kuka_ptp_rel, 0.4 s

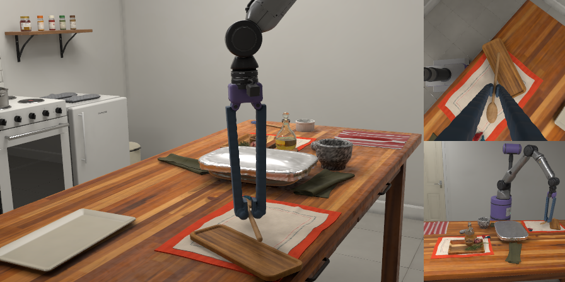R joints 12 38 100 4 44 86, 713 -126 74, -2 5 -100, 98 -19 -3, 9. Torso joints 193. Camera 1117 1059 532, -25 -94 -22, -97 26 -2

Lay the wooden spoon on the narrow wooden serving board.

PTP_REL {A1 -4.58, A2 1.88, A3 -4.17, A4 -0.83, A5 3.25, A6 -11.56}
GRIP(7.5)
